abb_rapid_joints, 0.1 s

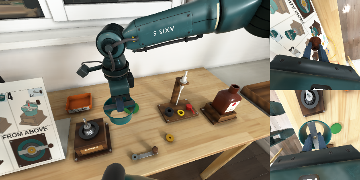R joints 117 13 -110 100 -65 74 -19, 400 0 188, 0 1 -100, 99 13 0, 20. L joints 118 91 -94 125 -91 111 -92, 327 431 251, 13 21 -97, -84 54 0, 23. Torso joints 383. Base. Head -8 41. Camera 113 -12 499, 75 -10 -66, -14 -99 0
T_ROB_R: MoveAbsJ [116.9,13.5,-109.6,100.2,-65.3,73.7,-18.8], vmax, fine, tool0;
T_ROB_R: g_MoveTo 19.7;
T_ROB_L: MoveAbsJ [118.3,91.1,-93.5,124.9,-90.8,110.6,-91.6], vmax, fine, tool0;
T_ROB_L: g_MoveTo 23.0;
Set_torso [383.0];
Set_base [0.0,0.0,0.0];
Set_head [-7.9,41.0];

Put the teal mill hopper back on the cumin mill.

T_ROB_R: MoveAbsJ [118.8,6.4,-106.9,93.4,-61.1,76.3,-18.2], vmax, fine, tool0;
T_ROB_R: g_MoveTo 0.0;
T_ROB_L: MoveAbsJ [118.3,91.2,-93.5,124.9,-90.8,110.5,-91.7], vmax, fine, tool0;
T_ROB_L: g_MoveTo 0.0;
Set_base [-0.1,-0.1,0.0];
